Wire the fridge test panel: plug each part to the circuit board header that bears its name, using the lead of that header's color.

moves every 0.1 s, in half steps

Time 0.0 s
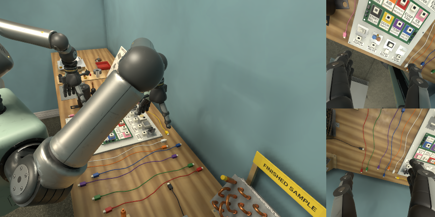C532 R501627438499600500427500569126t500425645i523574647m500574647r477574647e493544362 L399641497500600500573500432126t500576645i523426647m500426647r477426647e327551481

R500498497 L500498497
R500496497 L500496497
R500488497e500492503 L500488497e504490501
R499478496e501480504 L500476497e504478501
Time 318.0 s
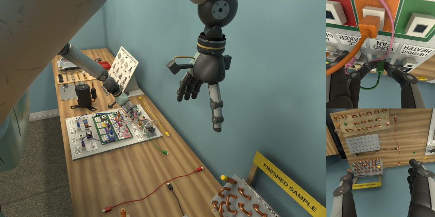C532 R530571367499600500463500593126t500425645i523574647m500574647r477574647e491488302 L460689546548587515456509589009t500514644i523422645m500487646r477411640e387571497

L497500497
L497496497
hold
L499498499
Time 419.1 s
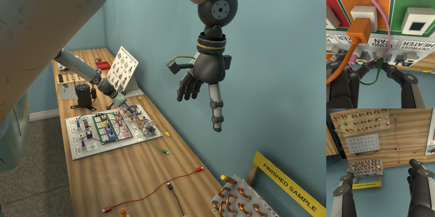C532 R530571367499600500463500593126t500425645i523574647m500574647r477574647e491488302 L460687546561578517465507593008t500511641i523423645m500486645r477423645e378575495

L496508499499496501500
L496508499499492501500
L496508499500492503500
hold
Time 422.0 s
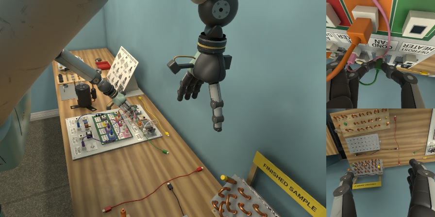C532 R530571367499600500463500593126t500425645i523574647m500574647r477574647e490488301 L460688546561578516462511592007t500509640i523423645m500484646r477423645e378576495

hold
Ri500505498r500505498
Ri500514493r500514493
Ri500523487r500523487
L497494497
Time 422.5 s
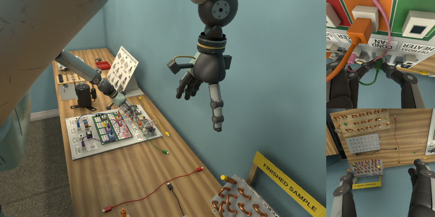C532 R530571367499600500463500593126t500425645i523586641m500574647r477586641e490488301 L460688546561578516462511592007t500509640i523423645m500484646r477423645e378576495

Ri500513491r500513491
Ri500509493r500509493
hold
hold
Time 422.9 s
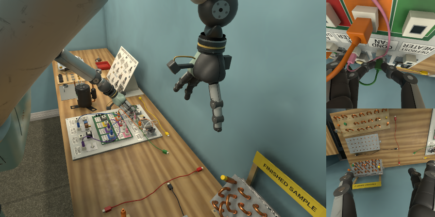C532 R530571367499600500463500593126t500424645i523602630m500574647r477602630e490488301 L460688546561578516462511592007t500509640i523423645m500484646r477423645e378576495

Rt500502500m500499500 L499490496
Rt500505500m500495500 L499486496
Rt500508500m500492500 L499480496
Rt500510500m500490500 L497476494
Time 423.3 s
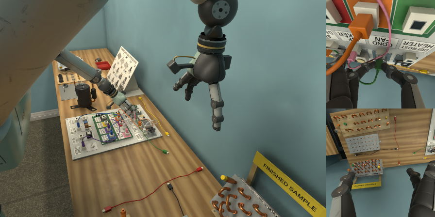C532 R530571368499600500463500593121t500429645i523603629m500568647r477603629e490488301 L460686547561578516461511592007t500509640i523423645m500484646r477423645e377574496

Rt500510500m500490500 L497482492t500471481i500502501m500554454r500501501
Rt500509500m500489500 L499484496t500475486i500506502m500550463r500506502
Rt500507499m500489499 L501486496t500479490i500507503m500544471r500507503
Rt500506499m500489499 L501486499t500484493m500537478
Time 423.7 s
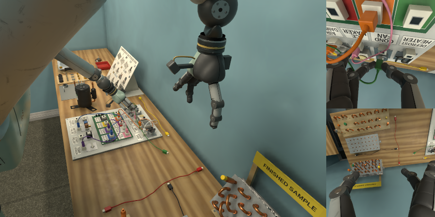C532 R530571367499600500463500593097t500440646i523603629m500555647r477603629e490488302 L460682546561578516461511592008t500510641i523427647m500484646r477427647e375572496

Rt500506500m500490500 L500490497t500486495i500499500m500534482r500500501
Rt500507500m500489500 Lt500485494i500497499r500497499
Rt500508500m500489500 Li500495498r500496498
Rt500509500m500488500
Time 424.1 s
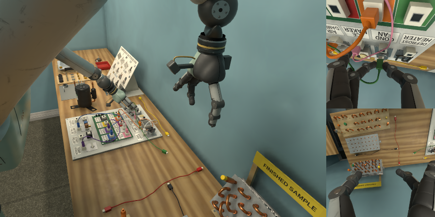C532 R530571367499600500463500593078t500447645i523603629m500542646r477603629e490488301 L460681546561578516461511592009t500512643i523426647m500485646r477426647e375571496

Rt500509500m500488500 Lt500483492m500532482r500497499
Rt500509500m500488500
Rt500509500m500488500
Rt500509500m500489500
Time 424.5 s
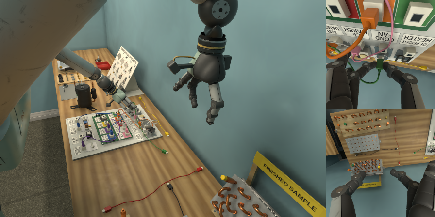C532 R530571367499600500463500593054t500456645i523603629m500529647r477603629e490488301 L460682546561578516461511592009t500513643i523424646m500485646r477423646e375571496

R497498494t500509500m500495500 Li500498499m500531483r500499499
R496498493t500510500m500496500
Rt500511500
Rt500512499
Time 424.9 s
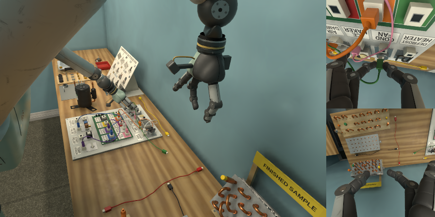C532 R530571367499600500463500593038t500467645i523603629m500522647r477603629e490488301 L460682546561578516461511592009t500513643i523423645m500485646r477423645e375571496

R499498496t500504499m500494499
Rt500518494i500498502m500473488r500498502
Rt500502500i500500499m500501500r500500499
Rt500502501m500505502
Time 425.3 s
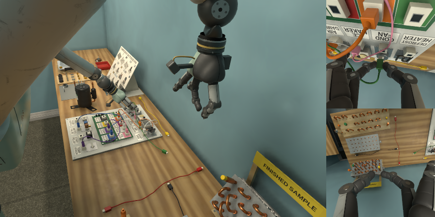C532 R530570367499600500463500593010t500479643i523601630m500507641r477601630e490488301 L460682546561578516461511592009t500513643i523422645m500485646r477422645e375571496

Rt500498502m500515505 L501496496
Ri500502498m500507502r500502498 L504496493 B501501501
Ri500502498r500502498 L504498490 B501502503
L505498489500502500500 B501503503
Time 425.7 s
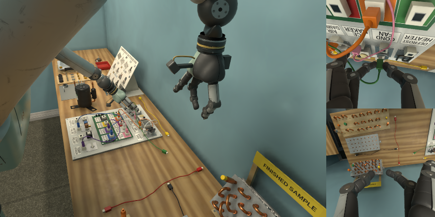C532 R530570367499600500463500593026t500477645i523599633m500520646r477599633e491488302 L460681545560578516461511592009t500513643i523422645m500485646r477422645e374571497

L508498489 B501503504
Ri500502498r500502498 L511496486500502500500 B502504504
Ri500505496r500505496 L511496483 B502504506
L515496481501502499500 B502505506
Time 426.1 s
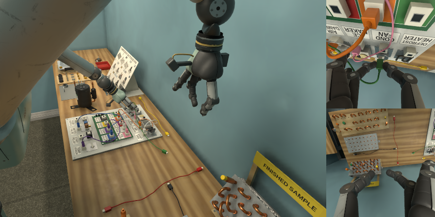C532 R529570371499600500462500592026t500477645i523597634m500521646r477597634e491488305 L460681546560578516461511592009t500513643i523422645m500485646r477422645e373571498

L518498479501504499500 B503505507
L518498476500504500500 B503506507
Ri500502498r500502498 L519496474 B503507508
L521496473500504500500 B503507509
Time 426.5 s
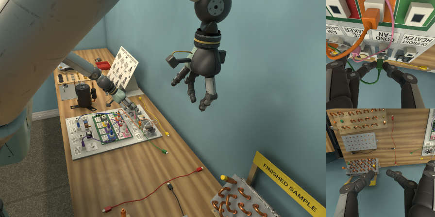C532 R529570377499600500459500591026t500477645i523601630m500521646r477601630e492488310 L460682545560578516461511592009t500513643i523422645m500485646r477422645e371572500

L522498471 B504507510
Ri500502498r500502498 L526498470500504500500 B504508510
Ri500503497r500503497 L529496467500506500500 B504509511
L528496466 B505510511
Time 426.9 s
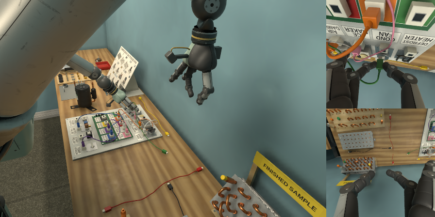C532 R529570385499600500457500590026t500477645i523600631m500521646r477600631e494488317 L460682545561578516462511592009t500513643i523422645m500485646r477422645e368573504

L528496463500504500500 B505510512
L532498461500506500500e518502501 B505510513
L533498460500506500500e523504502 B505511514
L535496458501506499500 B505511514
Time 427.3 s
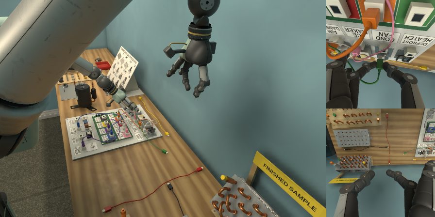C532 R527570396499600500453500588026t500477645i523601631m500521646r477601631e496488326 L460681545560578516462511592009t500513643i523422645m500485646r477422645e366573508

L535498458500506500500 B506512514
L536496457500506500500 B506512515
L539496454500506500500 B506513515
L539498454500506500500 B506513516
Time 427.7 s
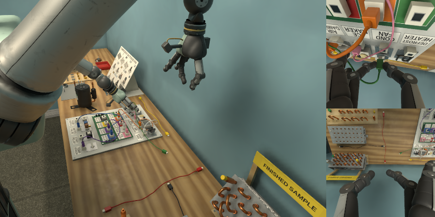C532 R526570407499600500449500586026t500477645i523601631m500521646r477601631e497488336 L460682545560578516462511592009t500513643i523422645m500485646r477422645e362575513

L540496453500506500500 B506513516
L542496448500508500500 B506513517
L543496447500508500500 B507514517
L542498448500506500500 B507514518
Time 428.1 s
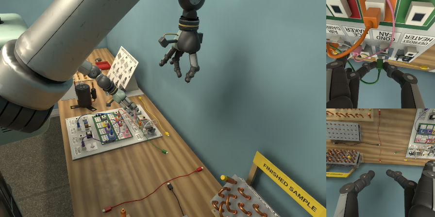C532 R523570420499600500445500583026t500477645i523601631m500521646r477601631e498488348 L460681545560578516462511592009t500513643i523422645m500485646r477422645e359577518

L544498448500506500500 B507514518
L546498447501508499500e534510502 B507515518
L547496446501508499500 B507516518
L546496447500508500500 B507515519
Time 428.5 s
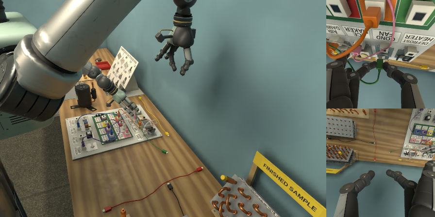C532 R519571435499600500441500580026t500477645i523601631m500521646r477601631e498488361 L461682545561578516462511592009t500513643i523422645m500485646r477422645e356579523

L546498444500508500500 B507515520
L547496443500508500500 B507515519
L549496441500508500500 B508516519
L549496444500506500500 B508516519
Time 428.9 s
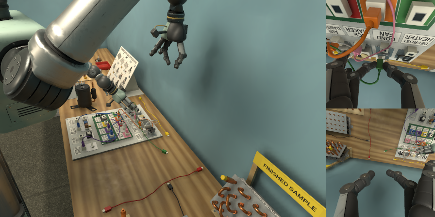C532 R515570449499600500436500577026t500477645i523601631m500521646r477601631e498488375 L461681545561578516462511592009t500513643i523422645m500485646r477422645e353582528

L549498444500508500500 B507516520
L549498441500508500500 B507516520
L549498441500508500500e544512498 B508516520
L549498441500508500500e547510498 B508516520
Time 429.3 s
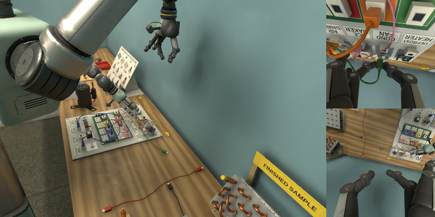C532 R509570464499600499431500573026t500477645i523601631m500521646r477601631e497488389 L460682545561578516462511592009t500513643i523422645m500485646r477422645e351586533

L550496443500508500500 B508516520
L549498441500508500500 B507516520
L549498444500508500500 B507516519
L547498443500508500500 B507516519
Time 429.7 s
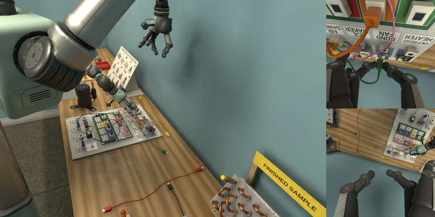C532 R502571479499600499427500569026t500477645i523601631m500521646r477601631e494488402 L461682545560578516462511592009t500513643i523422645m500485646r477422645e349589537

L547496443500508500500 B508516520
L547498446500508500500 B508516520
L547498446500508500500e548510494 B508516519
L549498444500508500500e548510494 B507515519
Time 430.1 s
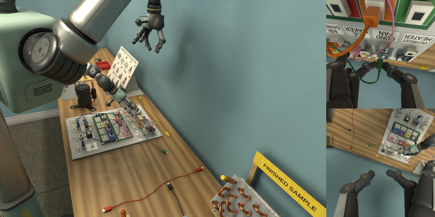C532 R495570493499600499423500564026t500477645i523601631m500521646r477601631e492488416 L461681545560578516462511592009t500513643i523422645m500485646r477422645e347592541

L547498446501506499500e547512492 B507515519
L544498446500506500500 B507515519
L543496447500508500500 B507515518
L543498450500508500500 B507514518
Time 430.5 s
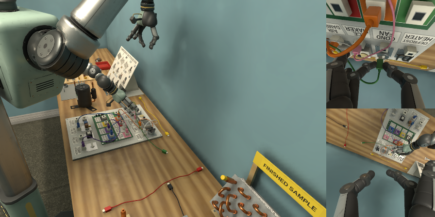C532 R487570505499600500420500560026t500477645i523601631m500521646r477601631e488488429 L461681545561578516461511592009t500513643i523422645m500485646r477422645e346594544

L542500451500506500500 B506514517
L542498451500506500500 B506514517
L540498453500506500500 B506513516
L540496453500508500500 B507513516
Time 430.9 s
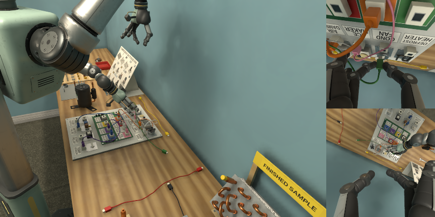C532 R479570517499600499417500555026t500477645i523601631m500521646r477601631e484488440 L461682545560578516461511591009t500513643i523422645m500485646r477422645e346597545

L539498454500508500500 B506513516
L538498456500506500500 B506512516
L535498458500504500500e541502489 B506511515
L535496458501506499500 B506511514
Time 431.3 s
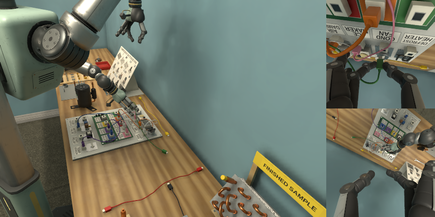C532 R472570527499600499414500552026t500477645i523601631m500521646r477601631e481488451 L461681545560578516461511591009t500513643i523422645m500485646r477422645e345598547

L533498460501506499500 B505512513
L531500463500506500500 B505511513
L529498464 B505510513
L528498466500504500500 B504509512
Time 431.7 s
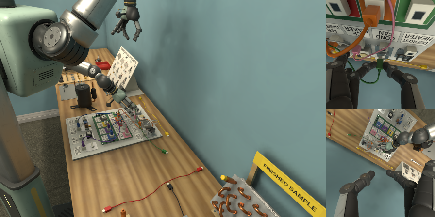C532 R465570535499600499412500548026t500477645i523601631m500521646r477601631e477488459 L461681545561578517461511591009t500513643i523422645m500485646r477422645e345600547

L528498466500504500500 B504509511
L525498469500504500500 B504509510
L522498471500504500500 B504508510
L522498474500504500500 B504507509
